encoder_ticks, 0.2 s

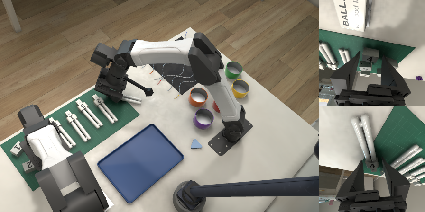R joints 31 36 79 49 89 -8, 448 -73 22, 23 15 -96, -62 79 -2, 52. L joints 9 8 119 37 91 7, 374 250 24, 29 -3 -96, 3 100 -2, 60. Camera -43 332 965, 32 -44 -84, -68 -73 12
2398,2459,2944,2604,3063,1962,52,2146,2134,3397,2467,3084,2129,60

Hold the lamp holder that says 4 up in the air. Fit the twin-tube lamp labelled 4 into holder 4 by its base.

2397,2461,2943,2605,3058,1962,22,2146,2135,3397,2467,3081,2130,30
